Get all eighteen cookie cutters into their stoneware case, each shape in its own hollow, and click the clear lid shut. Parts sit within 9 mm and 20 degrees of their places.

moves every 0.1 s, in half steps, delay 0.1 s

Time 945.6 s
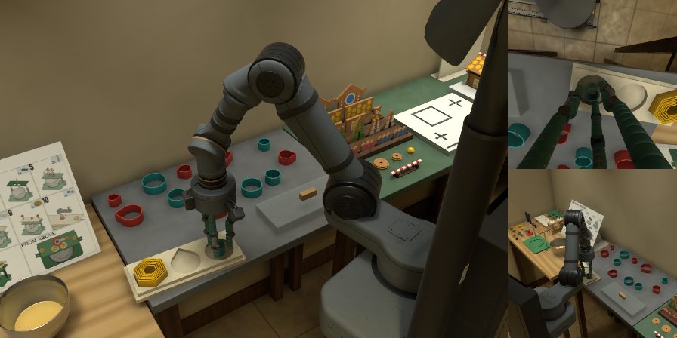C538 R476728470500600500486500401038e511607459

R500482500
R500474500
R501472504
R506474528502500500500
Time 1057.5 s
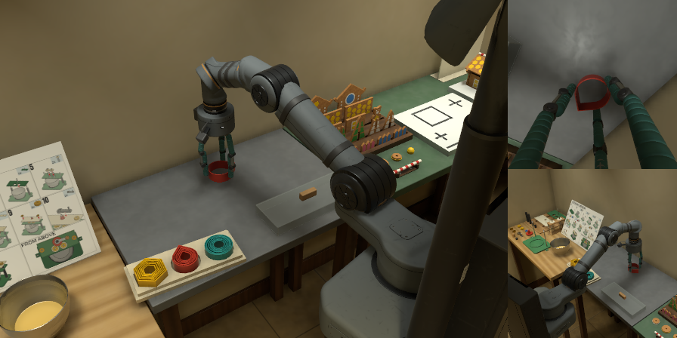C538 R473723543500600500407500463068e512637500

R483480410500454500500
R480484395500446500500
R480490389500442498500
R478492387498440498500
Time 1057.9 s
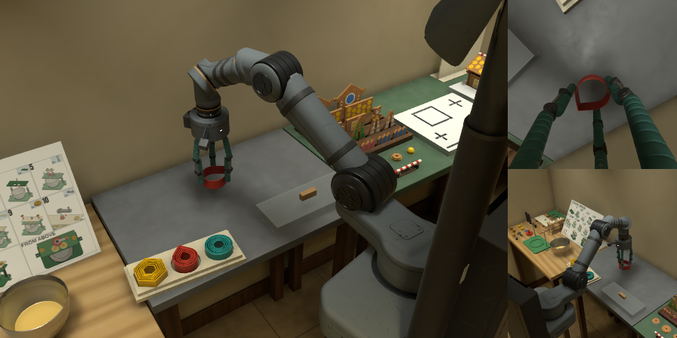C538 R469718523499600501427500431068e512621486

R478494387498442500500
R480496387498442500500e500476445
R480496387498442500500
R480498389498442500500
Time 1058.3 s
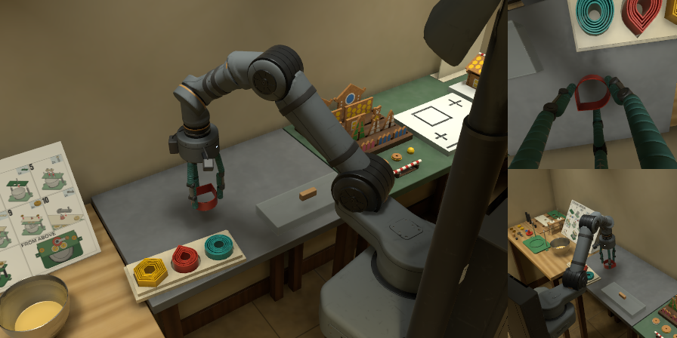C538 R464717498500600501464501407068e511615473

R478500389498442500500
R478502389498442500500
R481504393498444500500
R480508403500448500500
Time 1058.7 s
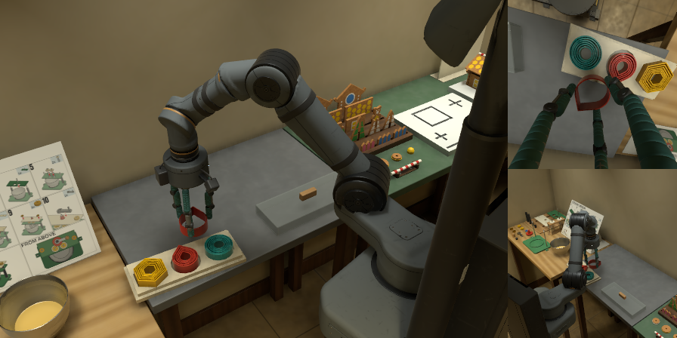C538 R459717474500600500507500400068e508613461

R486512425500460500500
R490514451498476498500
R497508479498490500500
R499502496
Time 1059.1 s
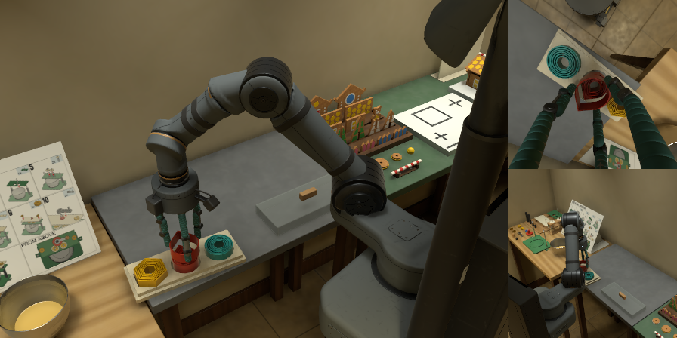C538 R457719460500600501532501405068e506613455

hold
R500500500
hold
hold
